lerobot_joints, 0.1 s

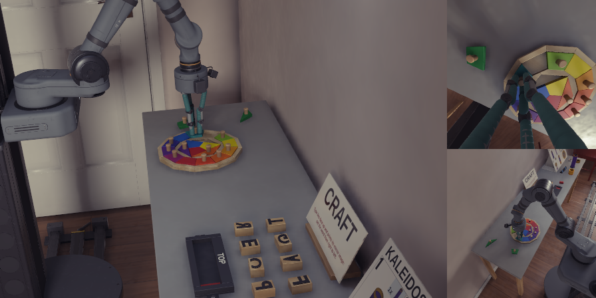R joints 16 -26 27 127 -7 30 104, 503 11 35, 0 0 -100, 98 -21 0, 14. Torso joints 669. Base. Camera 357 -1818 872, 11 89 -44, 99 -15 -4
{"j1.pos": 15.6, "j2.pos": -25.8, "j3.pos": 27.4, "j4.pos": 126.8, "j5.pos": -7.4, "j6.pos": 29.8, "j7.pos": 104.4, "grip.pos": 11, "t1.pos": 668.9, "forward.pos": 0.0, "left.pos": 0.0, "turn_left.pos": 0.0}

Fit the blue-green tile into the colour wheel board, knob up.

{"j1.pos": 15.6, "j2.pos": -25.8, "j3.pos": 28.2, "j4.pos": 126.9, "j5.pos": -7.0, "j6.pos": 28.7, "j7.pos": 104.7, "grip.pos": 0, "t1.pos": 668.8, "forward.pos": 0.0, "left.pos": -0.2, "turn_left.pos": 0.0}
